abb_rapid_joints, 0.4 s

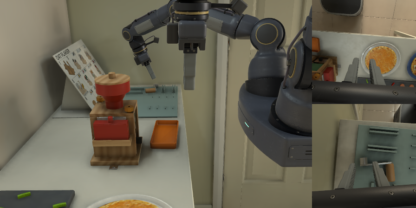R joints 21 64 -37 39 1 85 -46, 485 -557 913, -38 -6 -92, -16 99 0, 35. L joints -99 7 -108 110 -13 67 -5, 356 294 1125, 4 -1 -100, 0 100 -1, 22. Torso joints 580. Base. Camera 386 909 1304, 6 -94 -34, -100 -5 -4
T_ROB_R: MoveAbsJ [21.1,64.4,-37.2,39.4,1.1,84.9,-45.7], vmax, fine, tool0;
T_ROB_R: g_MoveTo 34.9;
T_ROB_L: MoveAbsJ [-98.8,7.0,-107.6,110.4,-13.1,67.0,-4.6], vmax, fine, tool0;
T_ROB_L: g_MoveTo 21.6;
Set_torso [579.7];
Set_base [0.0,0.0,0.0];

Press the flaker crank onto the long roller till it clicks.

T_ROB_R: MoveAbsJ [21.3,64.6,-37.0,41.1,1.0,82.7,-45.6], vmax, fine, tool0;
T_ROB_L: MoveAbsJ [-96.1,8.0,-113.4,105.7,-12.2,71.8,-14.0], vmax, fine, tool0;
